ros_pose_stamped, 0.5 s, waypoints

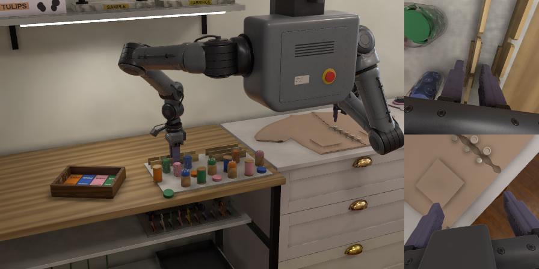R 307 -471 149, 36 -31 -88, -64 -77 0, 94. L 473 254 35, 0 0 -100, 100 -3 0, 26. Camera -1267 833 812, 87 -35 -35, -38 -92 -2
right_pose: {position: {x: 0.3068, y: -0.4705, z: 0.1489}, orientation: {x: 0.911, y: -0.331, z: 0.231, w: 0.086}}
right_gripper: {position: 0.0940}
left_pose: {position: {x: 0.4728, y: 0.2537, z: 0.0354}, orientation: {x: -0.718, y: -0.696, z: 0.000, w: 0.002}}
left_gripper: {position: 0.0259}

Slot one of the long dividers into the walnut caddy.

right_pose: {position: {x: 0.3067, y: -0.4705, z: 0.1490}, orientation: {x: 0.911, y: -0.331, z: 0.231, w: 0.085}}
left_pose: {position: {x: 0.4727, y: 0.2537, z: 0.0356}, orientation: {x: -0.719, y: -0.695, z: 0.000, w: 0.002}}
left_gripper: {position: 0.0000}
